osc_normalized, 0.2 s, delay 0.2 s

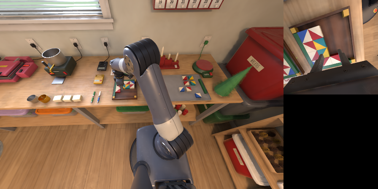R 497 288 65, 1 1 -100, -100 0 -1, 48. Base. Camera 11 152 687, 54 -3 -84, -5 -100 0

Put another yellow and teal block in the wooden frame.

[0.062, -0.346, -0.002, 0.000, 0.000, 0.000, 0.13, 0.000, 0.000, 0.000]
